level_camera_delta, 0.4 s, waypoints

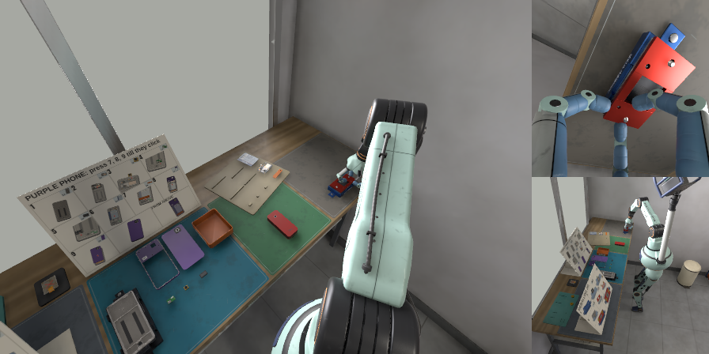R 353 746 689, -8 99 9, -67 -12 73, 32, tips 0 -22 131, 22 12 131, -22 13 131. Base. Camera 768, 0 72 69, 100 0 0

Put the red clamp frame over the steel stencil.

R500501500500500500508t500496500i503502500m497502500 B500500500
